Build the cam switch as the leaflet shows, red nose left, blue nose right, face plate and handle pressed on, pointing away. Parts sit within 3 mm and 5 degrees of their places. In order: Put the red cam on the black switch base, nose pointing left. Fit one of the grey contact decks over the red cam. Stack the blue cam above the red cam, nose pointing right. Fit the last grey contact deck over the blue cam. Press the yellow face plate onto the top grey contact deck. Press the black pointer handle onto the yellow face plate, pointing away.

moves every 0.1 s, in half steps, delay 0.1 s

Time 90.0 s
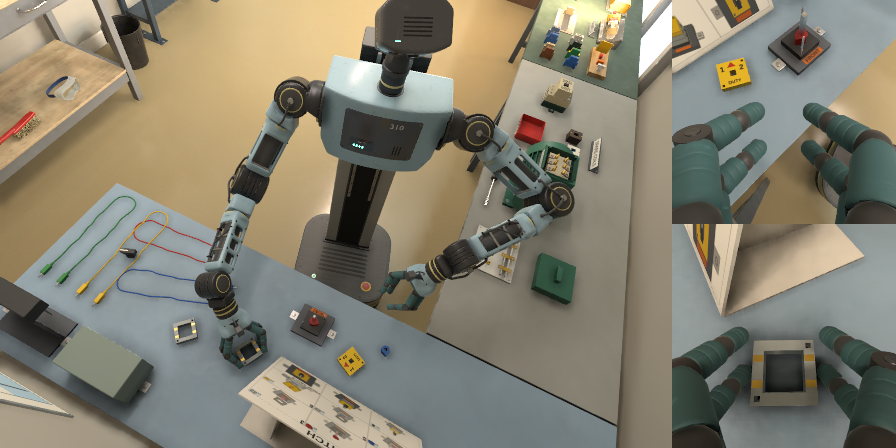C558 R471772313540571442417500444055t519465631i519536631m481538631r481464631e464727420 L564744343436574479468500595030t519523631i519477631m481477631r481523631e664697395

Rt500520496i500470493m500469493r500530493
R501498503t500526493i500462487m500461487r500538487
R501482503t500493502i500510502m500500501r500499501
R503464503498504499500r500498501
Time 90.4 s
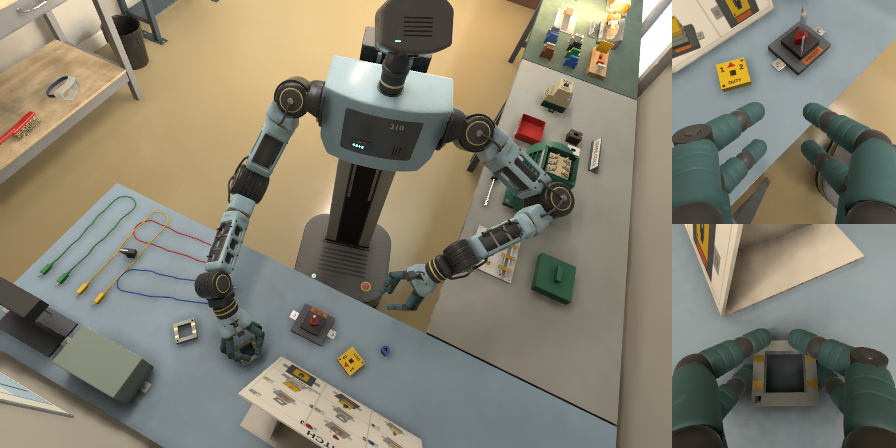C558 R471772314540571442417500444008t519483627i519508625m481534631r481467631e464727420 L564744343436574479468500595030t519523631i519477631m481477631r481523631e664697395

R507438505498514499500
R514424509498526499500
R525416514500536500500t500498500i500505500m500498500
R537418520500544500500
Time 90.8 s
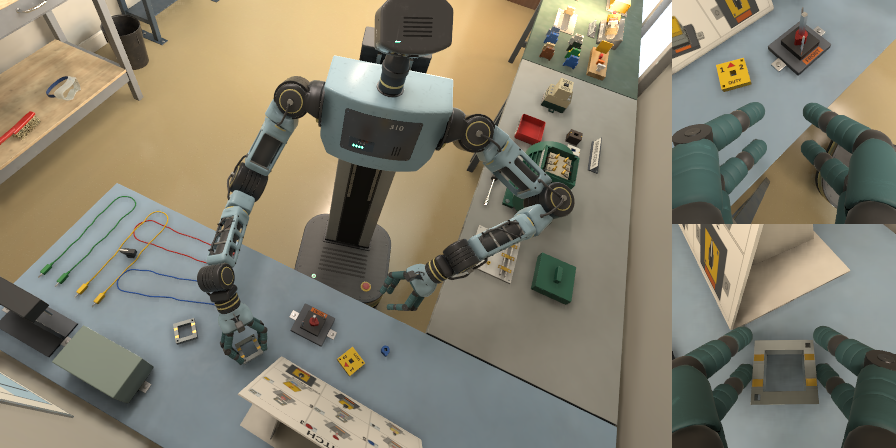C558 R472762314533571438412500453050t519467631i519533631m481535631r481465632e463729425 L564744343436574479468500595030t519523631i519477631m481477631r481523631e664697395

R549424523500546500500m500497500
R560432529500548500500r500501499
R565440531498548499500r500502499
R570448535498550499500
